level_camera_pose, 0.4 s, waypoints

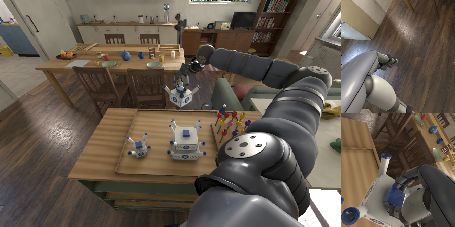R 56 371 586, 1 100 2, -66 0 75, 30, tips 15 25 124, 25 69 125, 6 69 125, -10 43 56, -22 41 51. L -553 253 42, 0 100 0, 72 0 -70, 96, tips 15 12 123, 21 -106 124, 4 -106 125, -13 -107 122, -28 -104 102. Base. Head -46 43. Camera 707, 0 68 73, 100 0 0
R514593397501600502434500575030t500500500i500500500m500500500r500500500l500500500 L362563261500600500572500430096t500500500i500500500m500500500r500500500l500500500 B500500500 E500500

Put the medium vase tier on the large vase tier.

R517587379501600501414500552015t504537485i497480494m499482492l501499501 L362563260500600500572500430096
